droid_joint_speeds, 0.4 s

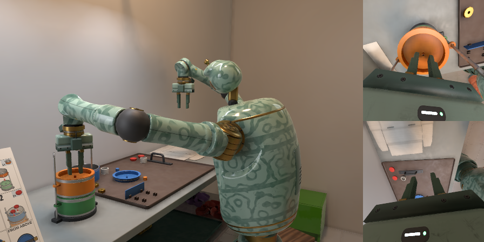R joints 150 59 -102 94 -129 153 64, 465 -354 307, -1 0 -100, -100 -1 1, 36. L joints 129 54 -108 81 -116 116 -54, 575 388 150, -1 1 -100, -65 -76 -1, 24. Torso joints 202. Base. Camera -100 1202 462, 34 -93 -14, -94 -35 1

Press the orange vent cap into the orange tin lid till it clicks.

[-0.01, 0.00, 0.00, -0.02, 0.00, -0.01, -0.01, 0.67, 0.29, 0.28, -0.01, 0.68, -0.03, 0.22, -0.10, 0.69, 0.000, 0.000, 0.000, 0.000]
